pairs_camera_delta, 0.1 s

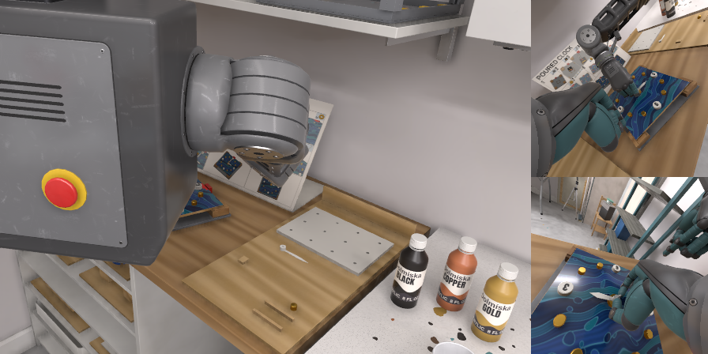R -261 32 1189, -7 91 41, -96 5 -28, 2, tips 21 33 107, 19 56 108, 7 45 63, -10 43 56. L -393 -64 1160, -6 89 46, -96 7 -27, 0, tips 21 -44 80, 18 -48 125, 7 -44 74, -10 -40 66. Base. Camera 1522, 6 -89 -45

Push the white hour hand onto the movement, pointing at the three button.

R: position x=+2 y=+20 z=+2 rotation rx=-0.4 ry=+0.3 rz=-0.4 grip=-2 thumb thumb_x=-1 thumb_y=+21 thumb_z=-15 index index_x=+6 index_y=-26 index_z=-18 middle middle_x=+0 middle_y=-1 middle_z=+0 ring ring_x=+0 ring_y=+0 ring_z=+0 | L: position x=+0 y=+2 z=-2 rotation rx=-0.2 ry=+0.0 rz=+0.0 thumb thumb_x=+0 thumb_y=+0 thumb_z=+0 index index_x=+0 index_y=+0 index_z=+0 middle middle_x=+0 middle_y=+0 middle_z=+0 ring ring_x=+0 ring_y=+0 ring_z=+1 | base forward=+0 left=+0 turn_left=+0.0
